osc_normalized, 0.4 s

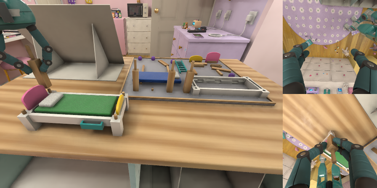R 578 -86 933, 0 0 -100, -8 -100 0, 14, tips 0 -15 145, 12 16 146, -12 16 147. L 300 389 1097, 0 0 -100, -76 -65 0, 112, tips 0 66 145, 12 -64 147, -12 -64 147. Base. Head -46 35. Camera 170 -63 1057, 57 -59 -57, -72 -70 0

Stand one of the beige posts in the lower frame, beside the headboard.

[-0.004, -0.003, -0.020, -0.021, -0.019, -0.027, 1.00, 0.000, -0.009, 0.003, 0.000, 0.006, 0.003, 0.000, 0.006, 0.003, 0.000, 0.000, 0.000, 0.000, 0.000, 0.000, -0.79, 0.000, 0.000, 0.000, 0.000, 0.000, 0.000, 0.000, 0.000, 0.000, 0.000, 0.000, 0.000, 0.000, 0.000]
